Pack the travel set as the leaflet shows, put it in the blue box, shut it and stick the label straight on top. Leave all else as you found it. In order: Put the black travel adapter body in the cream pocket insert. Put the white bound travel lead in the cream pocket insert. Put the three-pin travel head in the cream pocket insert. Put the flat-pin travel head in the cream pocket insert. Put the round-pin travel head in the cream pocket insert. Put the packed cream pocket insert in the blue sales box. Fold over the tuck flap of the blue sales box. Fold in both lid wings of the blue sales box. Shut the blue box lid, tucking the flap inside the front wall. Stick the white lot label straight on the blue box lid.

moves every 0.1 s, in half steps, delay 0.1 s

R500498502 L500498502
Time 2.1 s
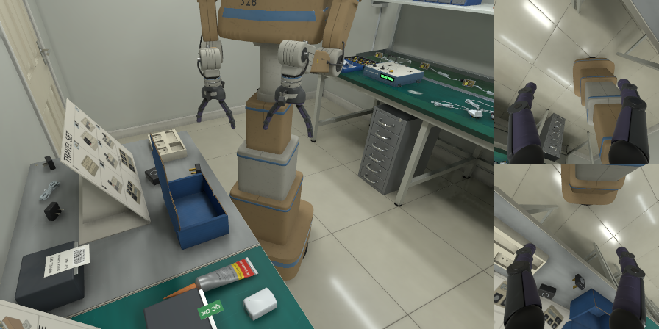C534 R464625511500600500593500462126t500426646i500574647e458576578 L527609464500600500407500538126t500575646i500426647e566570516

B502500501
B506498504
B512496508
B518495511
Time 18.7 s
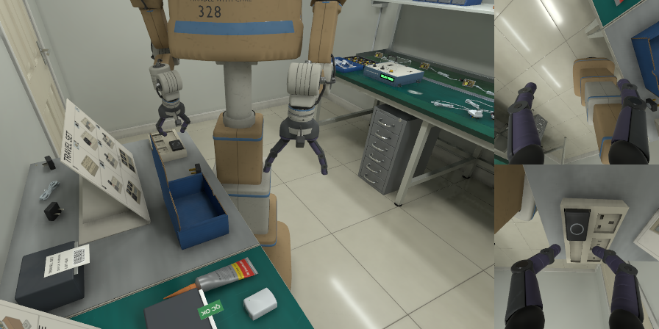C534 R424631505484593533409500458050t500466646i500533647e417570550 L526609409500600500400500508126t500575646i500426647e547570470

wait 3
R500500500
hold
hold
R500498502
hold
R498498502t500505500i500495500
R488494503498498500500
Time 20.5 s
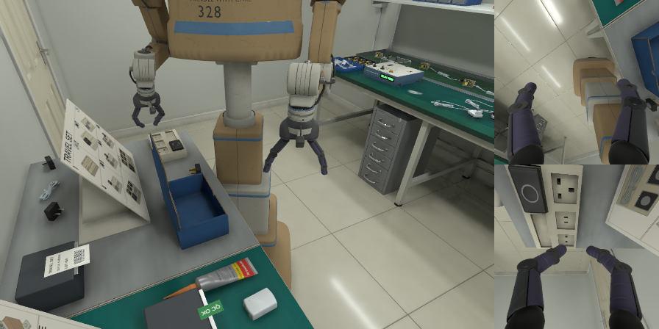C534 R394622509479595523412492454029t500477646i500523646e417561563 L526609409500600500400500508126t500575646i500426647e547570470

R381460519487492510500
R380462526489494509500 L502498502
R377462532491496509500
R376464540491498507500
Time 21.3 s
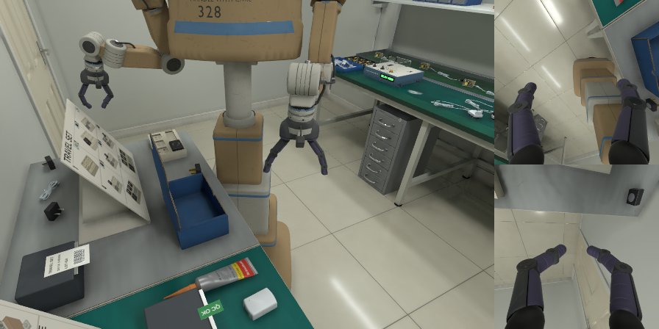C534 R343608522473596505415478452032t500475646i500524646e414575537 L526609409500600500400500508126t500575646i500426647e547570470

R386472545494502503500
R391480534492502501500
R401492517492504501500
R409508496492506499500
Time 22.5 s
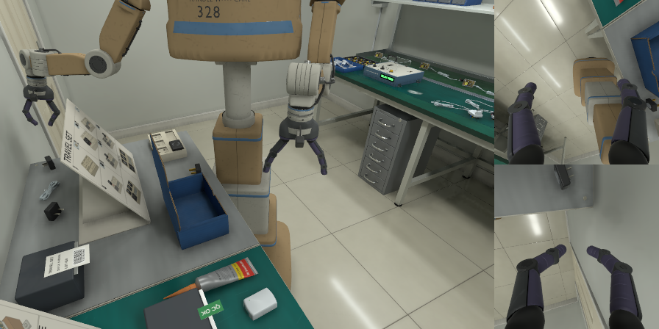C534 R299625504481598489406478474032t500475646i500524646e375564501 L526609409500600500400500508126t500575646i500426647e547570471

R546522392487520487500
R556512389489520487500
R560506393489520487500
R562502392489520487500e524490445
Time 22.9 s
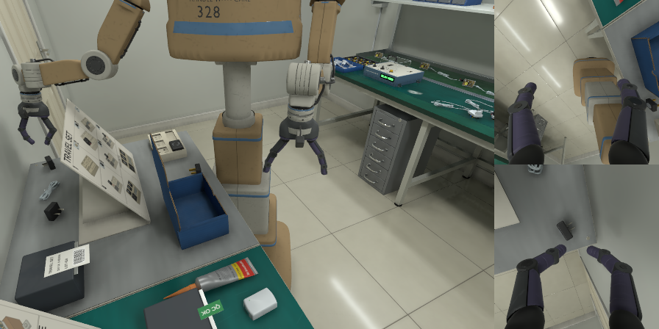C534 R308630480488598483401486490032t500475646i500524646e380564491 L526609409500600500400500508126t500575646i500426647e547570471

R562498392490518487500
R556504403490516487500
R549512414491514489500
R541516431493512491500
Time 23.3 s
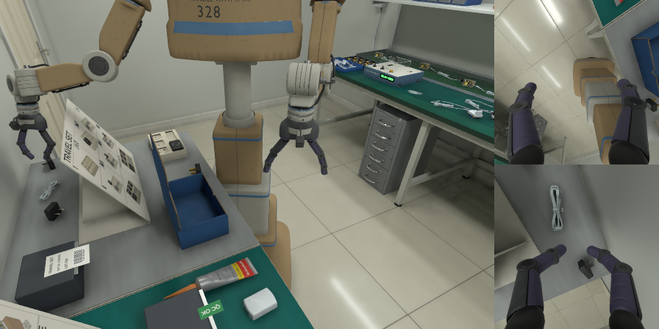C534 R321632458494597477400495504032t500475646i500524646e385561479 L526609409500600500400500508126t500575646i500426647e547570471

R531516450495510492500
R521518469
R512518485498504498500
R508508495
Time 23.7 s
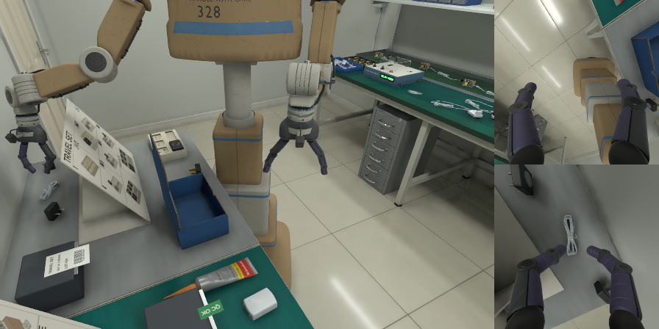C534 R326636448497597475401500510032t500475646i500524646e386559475 L526609409500600500400500508126t500575646i500426647e547570471

R504500500
hold
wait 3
R504494504
hold
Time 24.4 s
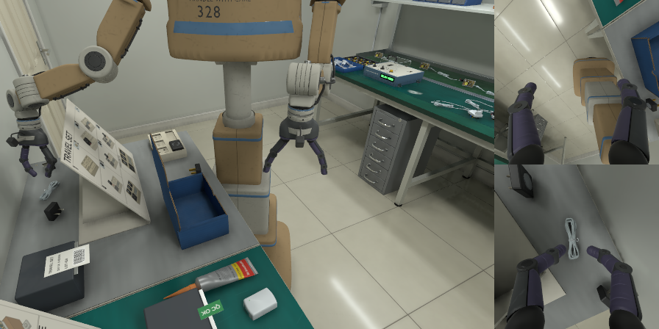C534 R326637447497597475401500511032t500475646i500524646e387559475 L526609409500600500400500508126t500575646i500426647e547570471

hold
hold
R504502500498494500500
R508508497498486500500
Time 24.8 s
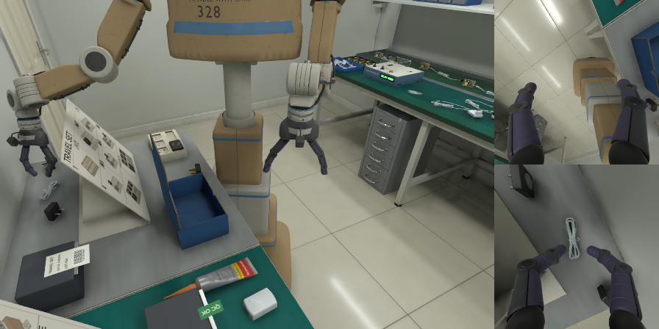C534 R327638447498597474400500510032t500475646i500524646e387559475 L526609409500600500400500508126t500575646i500426647e547570471

R508518495500482500500
R508526495500482500500
R508530495500488502500
R506530497500494502500
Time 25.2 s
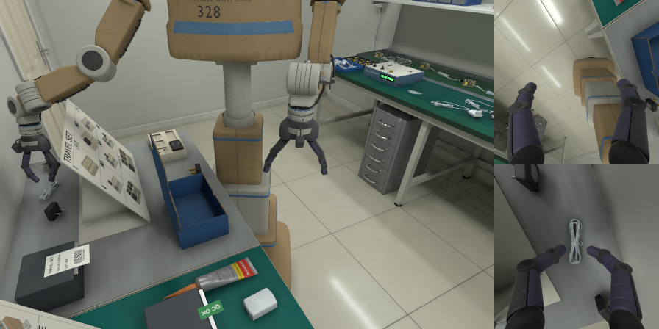C534 R328644445501597474400500498032t500475646i500524646e384558476 L526609409500600500400500508126t500575646i500426647e547570471

R504528498
R502524500
R502518500
R502508500
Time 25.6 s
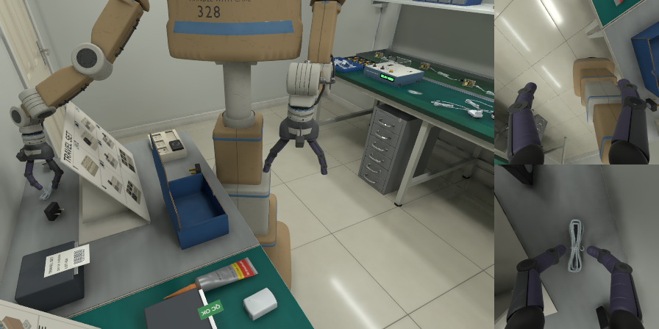C534 R328650445501597475400500497032t500475646i500524646e380557478 L526609409500600500400500508126t500575646i500426647e547570471

R504502502
hold
hold
hold
Rt500505500i500496500
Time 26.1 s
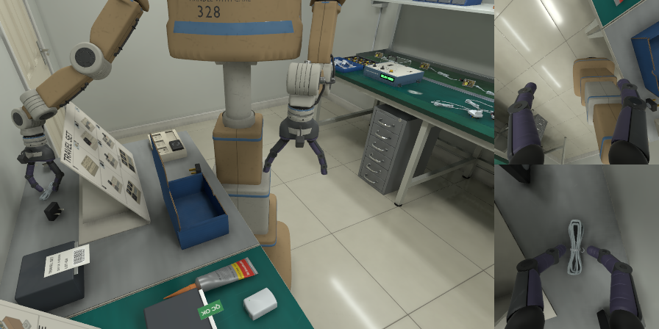C534 R328651445501597474400500497032t500475646i500524646e380557478 L526609409500600500400500508126t500575646i500426647e547570471

hold
Ri500496500
Rt500505500i500496500
Rt500505500i500496500
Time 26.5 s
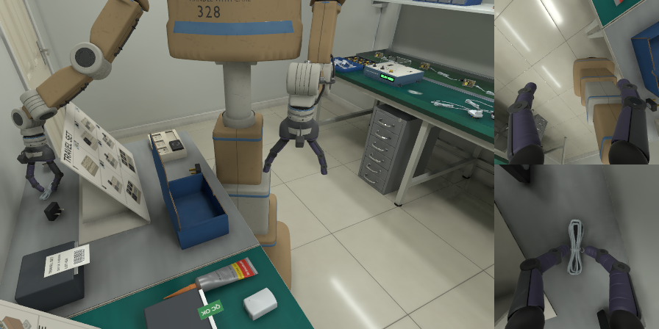C534 R328651445501597474400500497023t500481646i500520646e380557478 L526609409500600500400500508126t500575646i500426647e547570471

Ri500496500
Rt500505500i500496500
Rt500505500i500496500
Rt500505500i500496500
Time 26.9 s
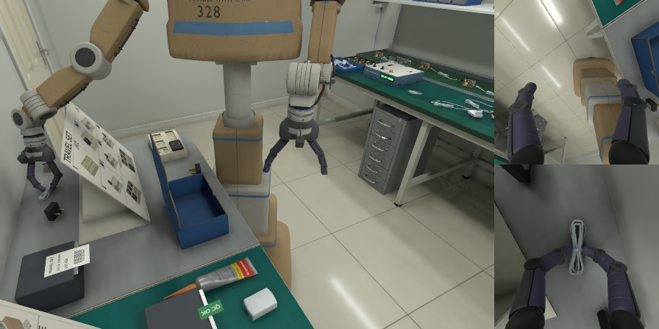C534 R328651445501597474400500497013t500486646i500516647e380557478 L526609409500600500400500508126t500575646i500426647e547570471

Rt500501499i500497499
Rt500504498i500492497
Rt500508496i500487494
Rt500510496i500486494
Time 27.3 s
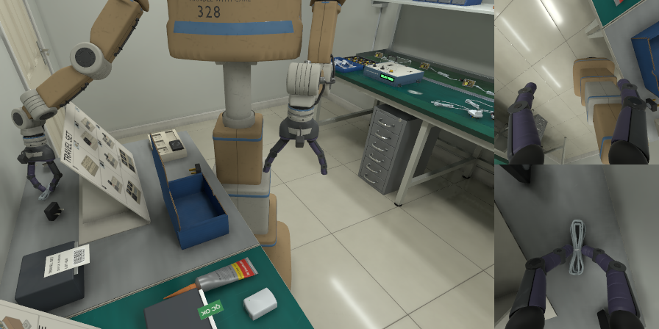C534 R328651445501597474400500497011t500487646i500515646e380557478 L526609409500600500400500508126t500575646i500426647e547570471

hold
hold
R501484506500498500500
R497472510502496502500
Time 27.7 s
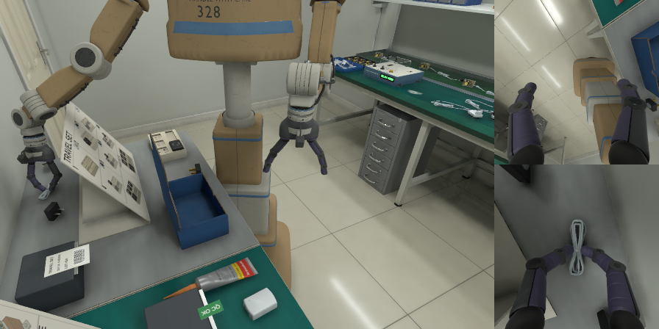C534 R328650445501597474400500497010t500487646i500514646e380557478 L526609409500600500400500508126t500575646i500426647e547570471

R492462521504494504500
R484456538509490505500
R474450557513486507500
R466446574517480508500
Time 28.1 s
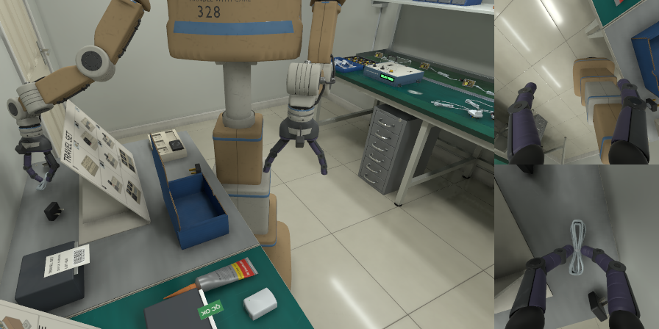C534 R324641453499598480401496489010t500488646i500514646e383560479 L526609409500600500400500508126t500575646i500426647e547570471

R458450589519476510500
R451456602523474511500
R448458610526472513500
R450458610526472513500
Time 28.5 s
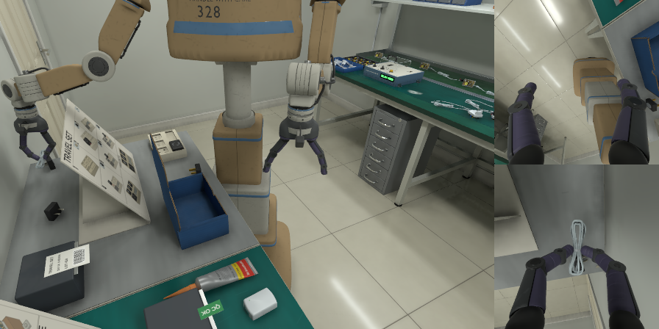C534 R313632473492600495405491470010t500488646i500514646e380563490 L526609409500600500400500508126t500575646i500426647e547570471

R452458608525470511500
R454458606525468511500
R461458599525464509500
R468458590525460507500
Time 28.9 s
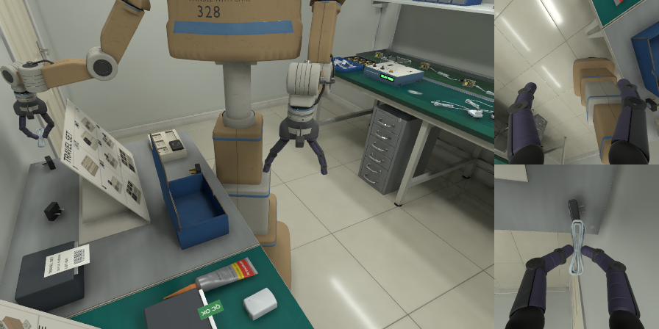C534 R303624496484598511416492446010t500487646i500514646e375565505 L526609409500600500400500508126t500575646i500426647e547570471

R477460581527456505500
R482460574527452503500
R489460566526448501500
R495462561528446499500
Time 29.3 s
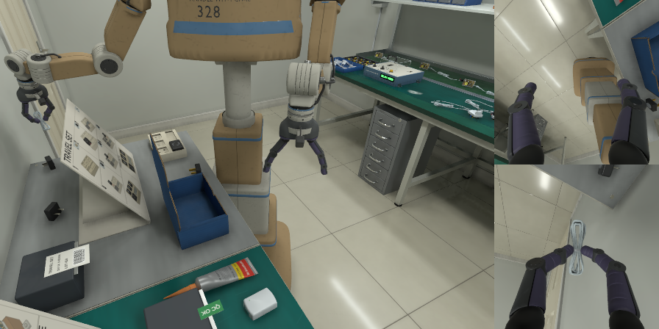C534 R298616512475594522441503420010t500488646i500514646e375566518 L526609409500600500400500508126t500575646i500426647e547570471

R506470552526446497500
R517478540524446495500
R530486531523444493500
R539494524521444492500
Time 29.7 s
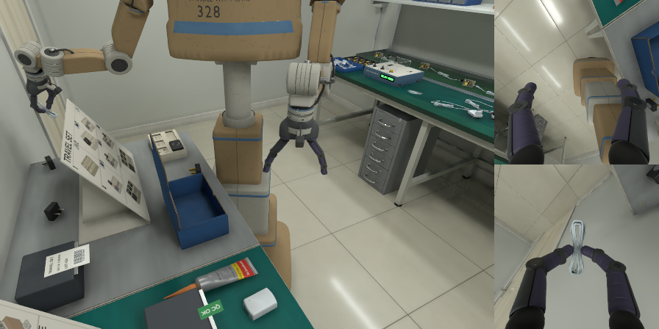C534 R301611521468591528478521405010t500488646i500514646e381568529 L526609409500600500400500508126t500575646i500426647e547570471

R550502515519444488500
R557508506519444486500
R566514501519444486500
R572518500519444486500
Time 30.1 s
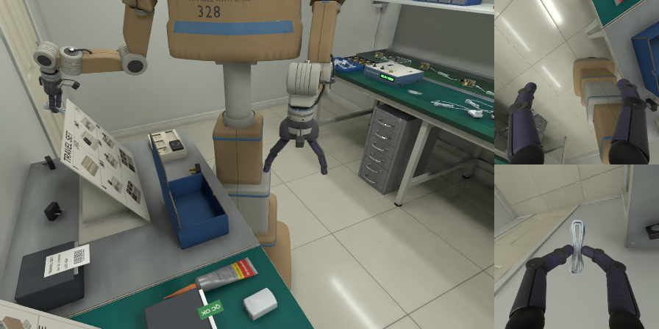C534 R313613522465590527521535409010t500488646i500514646e393571537 L526609409500600500400500508126t500575646i500426647e547570470

R582520499516444484500e564510529
R592524496514444482500e570506528
R602528495514444480500
R610530494514446480500
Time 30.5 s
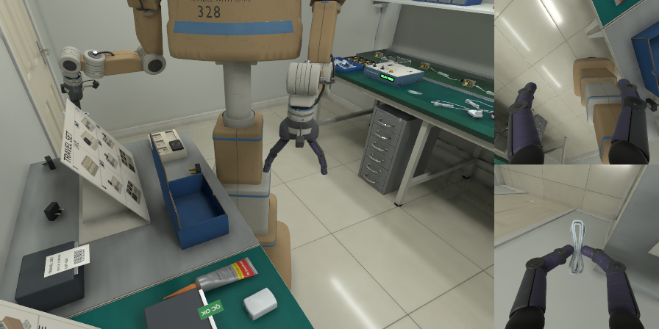C534 R332619521466591523561540431010t500488646i500514646e408572544 L526609409500600500400500508126t500575646i500426647e547570470

R616532491514446480500
R620532491512446479500
R622528494512448479500
R626522494512450481500
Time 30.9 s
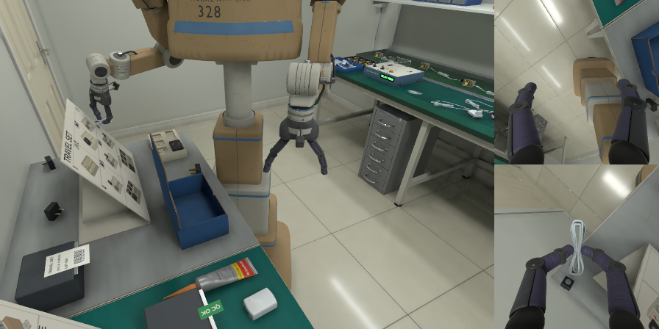C534 R357626519471594519587534465010t500488646i500514646e423567554 L526609409500600500400500508126t500575646i500426647e547570470

R625514498510456481500
R627510500508458481500
R629504500508462481500
R629500504508466481500e411456536
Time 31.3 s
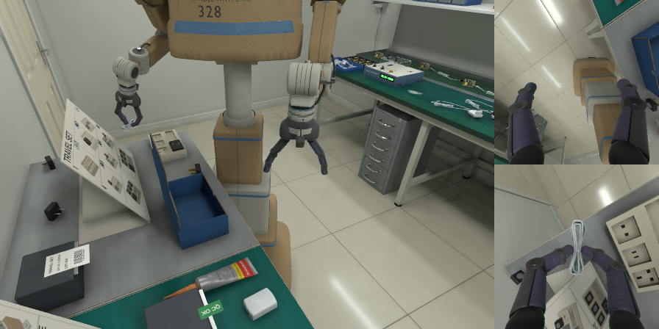C534 R384628518477595518597524497010t500488646i500514646e415553570 L527609409500600500400500508126t500575646i500426647e547570470

R628502508508466481500e412476508
R620510513510466481500e438500487
R600522515510466481500
R575532520508468481500
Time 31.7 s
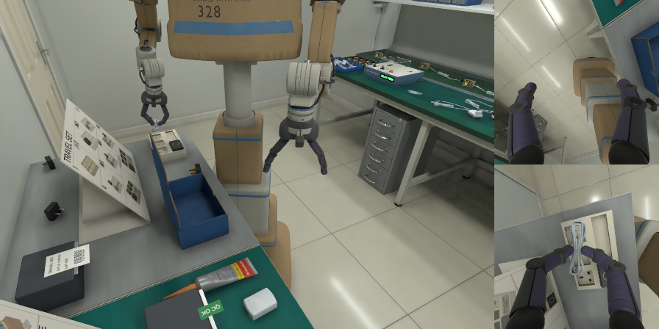C534 R408630520483597520596512523010t500488646i500514646e397552568 L526609409500600500400500508126t500575646i500426647e547570470

R549538523508474483500
R529540523507478487500
R510536519505484491500
R498528514503490494500
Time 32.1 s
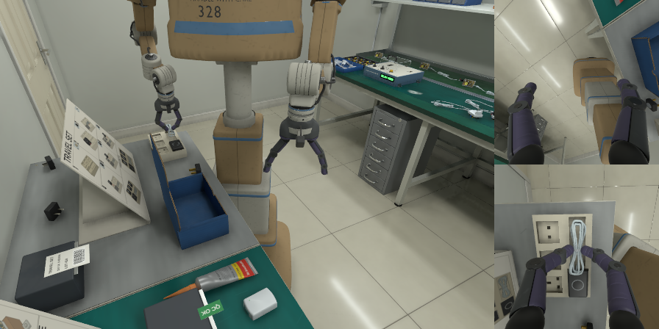C534 R415638524488597522592502540010t500488646i500514646e394554564 L526609409500600500400500508126t500575646i500426647e547570470

R497516508502494496500
hold
hold
hold
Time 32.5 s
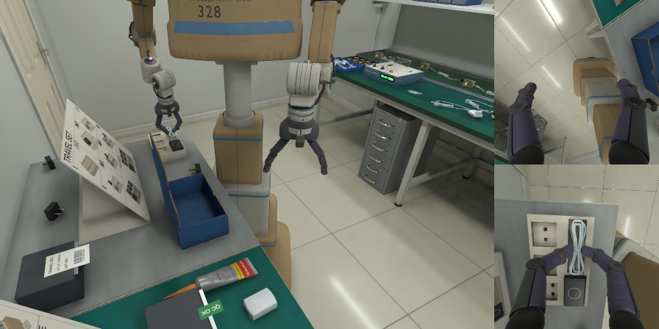C534 R415640525490597522591500543010t500488646i500514646e394554565 L526609409500600500400500508126t500575646i500426647e547570470

hold
hold
R500500502
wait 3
R502498502
R504498502498498500500
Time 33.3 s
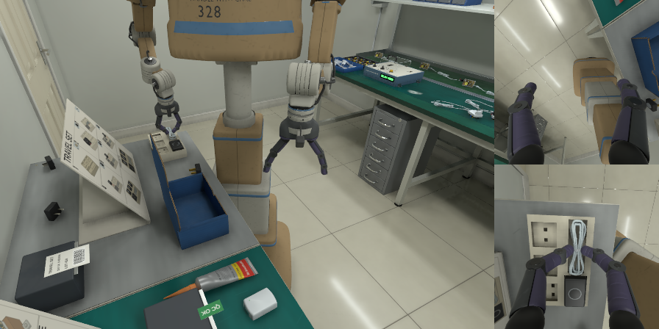C534 R414641525490597522591500542010t500488646i500514646e394554564 L526609409500600500400500508126t500575646i500426647e547570470

R506500501498496500500
R506502501498496498500
R504504504
R502506504
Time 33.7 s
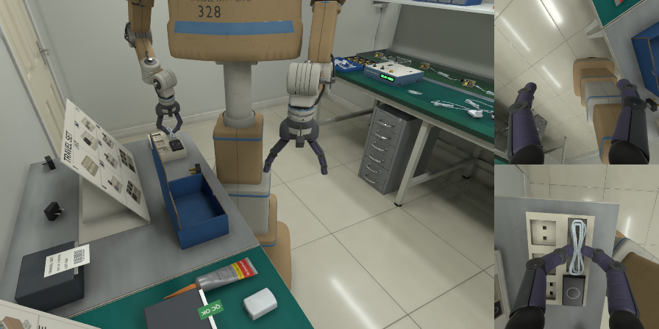C534 R415641525490597521590500544010t500488646i500514646e389554562 L526609409500600500400500508126t500575646i500426647e547570470

R502506504500498500500
R502504502
R502502502500500500500
R502500502
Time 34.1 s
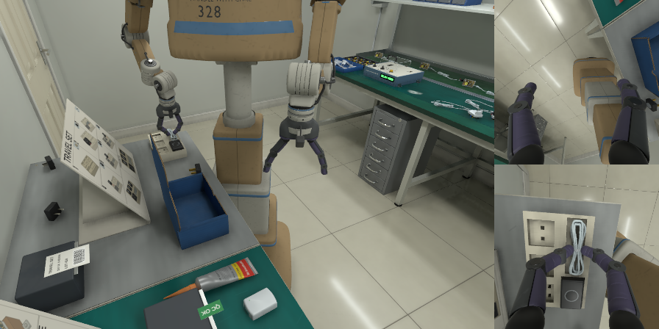C534 R415643525489597521589500545010t500488646i500514646e387555560 L526609409500600500400500508126t500575646i500426647e547570470

hold
hold
hold
Rt500505498i500494498
Rt500499500i500499500
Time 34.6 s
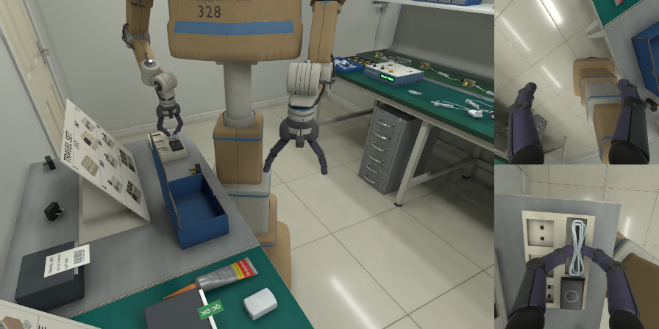C534 R415643525490597521589500545010t500487646i500514646e388555561 L526609409500600500400500508126t500575646i500426647e547570470

Rt500498500i500502500
Rt500496500i500504500
hold
Ri500502500
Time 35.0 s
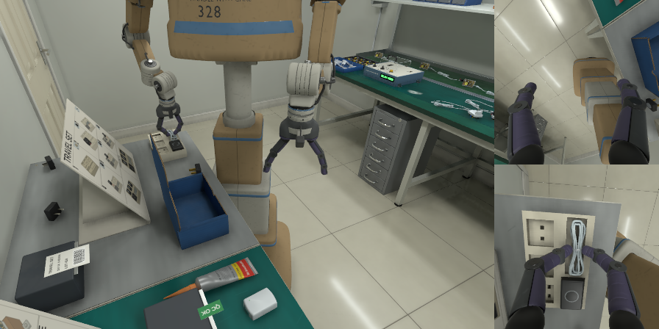C534 R415643525490597521589500545016t500484646i500517646e388555561 L526609409500600500400500508126t500575646i500426647e547570470

Rt500497500
hold
hold
hold
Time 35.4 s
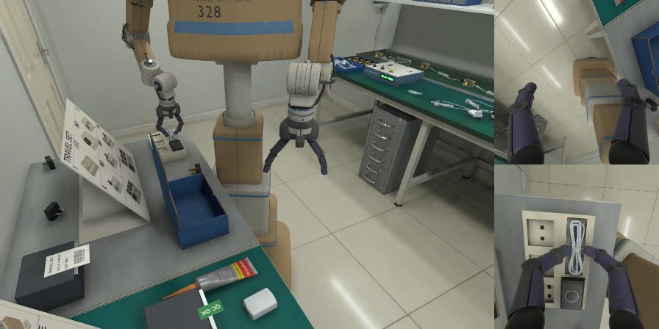C534 R415643525490597521589500545021t500481646i500518646e388555561 L526609409500600500400500508126t500575646i500426647e547570470

R502494502i500501500
R502484502
R502468502
R502454504
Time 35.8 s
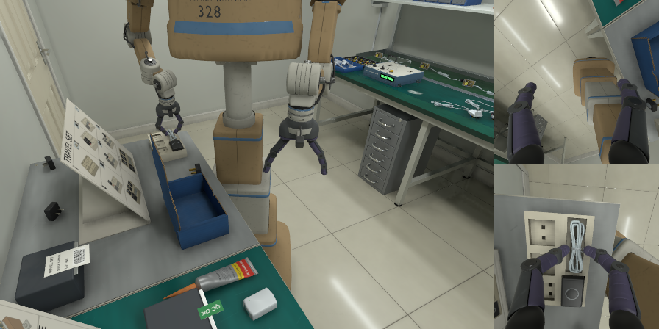C534 R415640525490597521589500545022t500481646i500519646e391554564 L526609409500600500400500508126t500575646i500426647e547570470

R502452502
R502462502
R500476502
hold
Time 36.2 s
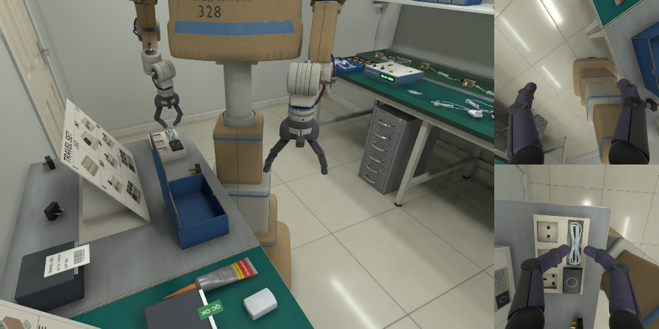C534 R416632525490597521589500545022t500481646i500519646e398550570 L527609409500600500400500508126t500575646i500426647e547570470

hold
hold
hold
B501502498
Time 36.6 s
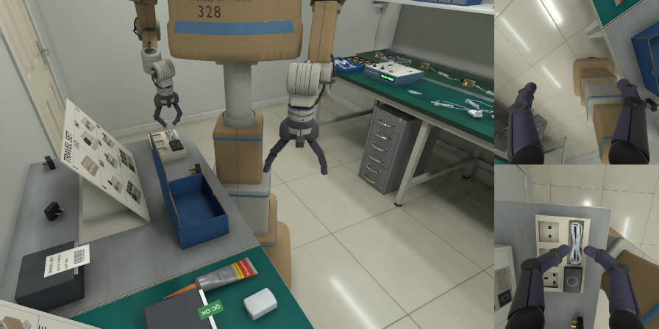C534 R415632525490597521589500545022t500481646i500519646e398550570 L526609409500600500400500508126t500575646i500426647e547570470

B504508490
B507518478
B510527466
B514535456
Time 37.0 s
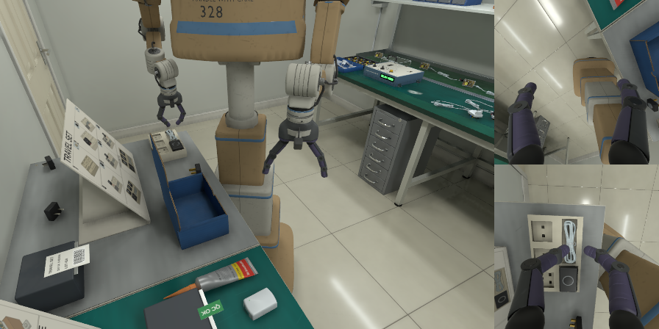C534 R422632526491597522592500540022t500481646i500519646e408550571 L526609404500600500401500514126t500575646i500426647e551570464

R506496499 B518543447
B521550438
B524556430
B526559426
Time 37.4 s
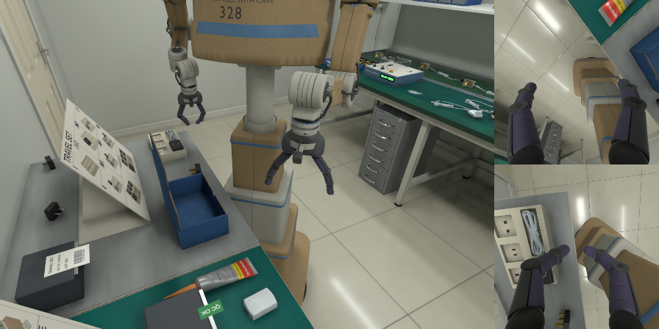C534 R446632526495597523597500522022t500481646i500519646e439550573 L526609387500600500405500532126t500575646i500426647e561570442

B527561423
B528563420
B529564419
B527561424
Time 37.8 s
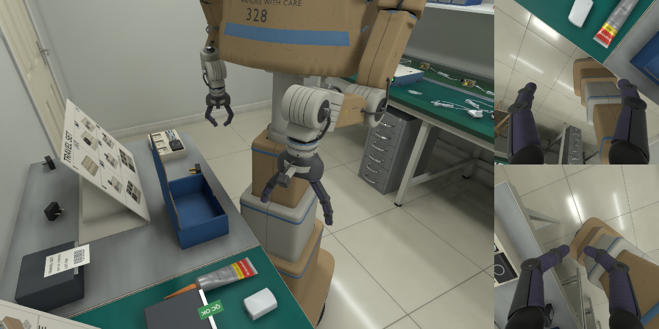C534 R474632520500597523600500499022t500481646i500519646e479550568 L520609367500600500415500553126t500575646i500426647e566570411

B526559426
B523554432
B521549439
B518542449
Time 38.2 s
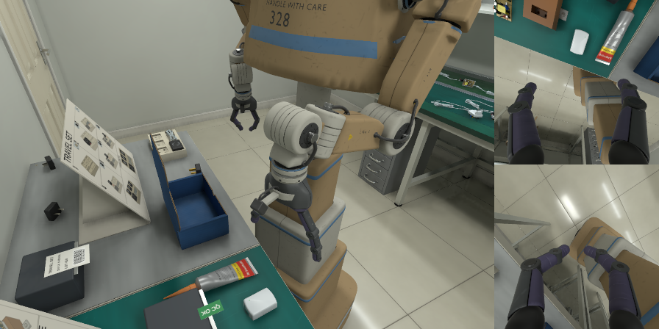C534 R498631509505597523598500479022t500481646i500519646e512550555 L512609349500600500428500569126t500575646i500426647e566570384

B514534458
B510526468
B506515481
B503507492
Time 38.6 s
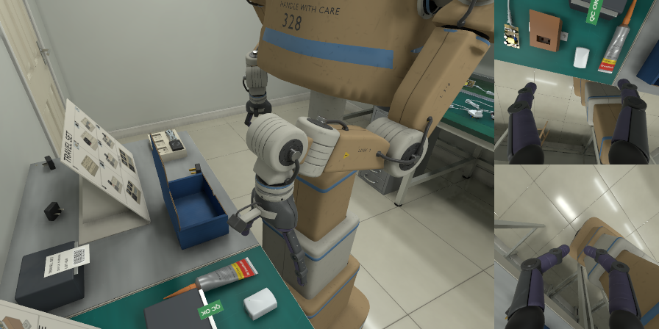C534 R508631502507597522595500469022t500481646i500519646e527550547 L506609342500600500435500576126t500575646i500426647e564570372

hold
hold
hold
hold
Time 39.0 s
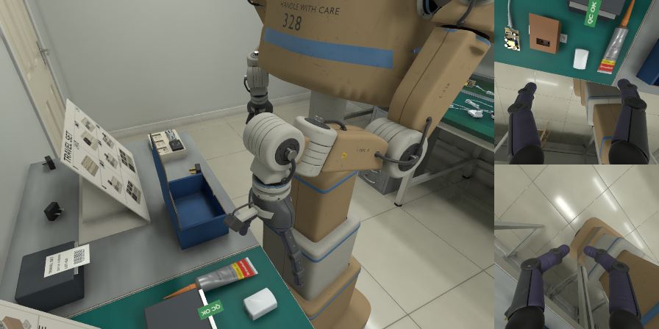C534 R508632503507597522595500469022t500481646i500519646e527550547 L506609342500600500435500576126t500575646i500426647e564570371

hold
R496506496494502503500t500487500i500512500
R485516494489504505500t500482500i500518500
R476524485481508510500
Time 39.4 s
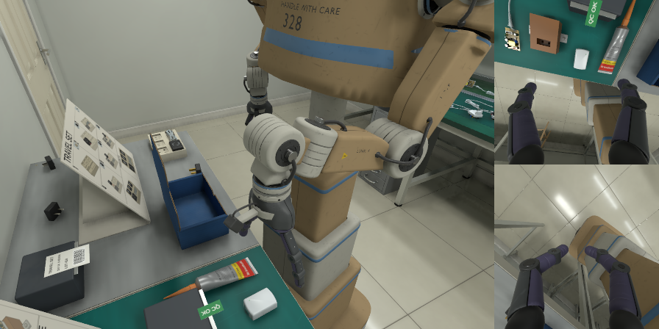C534 R507634502506598518595500468040t500471646i500527646e525550548 L506609342500600500435500576126t500575646i500426647e564570371

R471528477475512511500i500510500e324486548
R468528479473514511500e312474531
R464522482471516513500e377474512
R462518482470518517500e446480506
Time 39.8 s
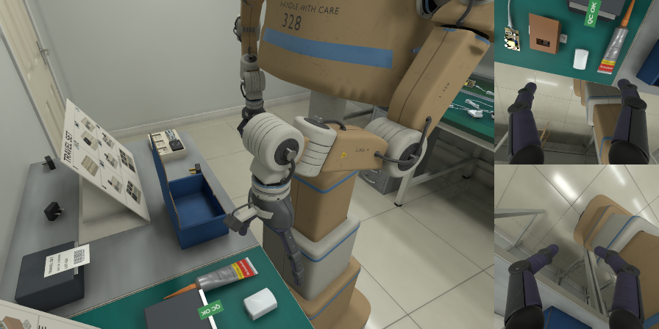C534 R499640496498600500591502459057t500463646i500537646e492547554 L505609342500600500435500576126t500575646i500426647e564570371

R458508470464522522500e493488507
R449496459461526529500
R443484454457532533500
R442474452460534537500
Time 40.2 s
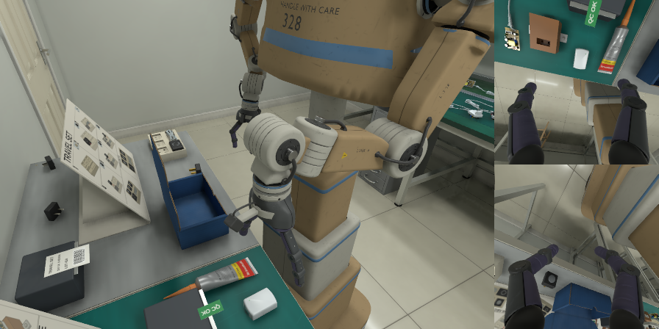C534 R488640488478595476581504441057t500463646i500537646e495546555 L506609342500600500435500576126t500575646i500426647e564570371

R446468452462536538500
R450468453464538540500
R453476457466538542500
R453486459469538544500
